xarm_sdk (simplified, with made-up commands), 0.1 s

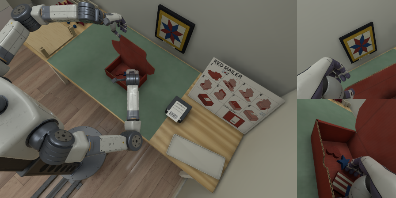R 585 -117 819, 0 0 -100, 73 68 0, 68, tips 15 5 124, 21 88 125, 4 88 125, -13 89 122, -27 90 109. L 668 -6 1113, 12 -27 -95, -99 4 -14, 26, tips 15 -26 125, 21 -67 125, 4 -68 125, -12 -68 122, -27 -70 109. Base. Camera 178 -510 1837, 34 20 -92, 60 -80 5
right.set_servo_cartesian([585.2, -117.0, 819.5, 180.0, 0.0, 132.8])
right.set_gripper_position(600)
right.move_thumb(14.6, 5.3, 124.4)
right.move_index(21.1, 87.8, 125.3)
right.move_middle(4.2, 88.2, 125.5)
right.move_ring(-12.6, 88.6, 121.8)
right.move_little(-27.5, 90.4, 108.6)
left.set_servo_cartesian([668.0, -6.2, 1112.7, -171.9, -15.3, -94.2])
left.set_gripper_position(233)
left.move_thumb(15.1, -26.2, 124.5)
left.move_index(20.8, -67.4, 125.1)
left.move_middle(4.3, -67.6, 124.9)
left.move_ring(-12.2, -67.7, 121.7)
left.move_little(-27.4, -69.8, 109.3)
base.move(0.0, 0.0, 0.0)

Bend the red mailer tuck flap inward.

right.set_servo_cartesian([585.5, -118.1, 814.0, 180.0, 0.0, 132.8])
right.move_thumb(14.7, 5.4, 124.4)
right.move_index(21.1, 87.9, 125.3)
right.move_middle(4.3, 89.0, 125.6)
right.move_ring(-12.5, 88.8, 121.8)
right.move_little(-27.5, 90.6, 108.5)
left.set_servo_cartesian([670.7, -11.1, 1093.2, -171.9, -15.0, -94.2])
left.set_gripper_position(155)
left.move_thumb(15.1, -32.2, 124.5)
left.move_index(20.8, -63.4, 125.1)
left.move_middle(4.3, -63.6, 124.8)
left.move_ring(-12.2, -62.7, 121.7)
left.move_little(-27.4, -64.8, 109.3)
base.move(-0.2, 0.0, 0.0)
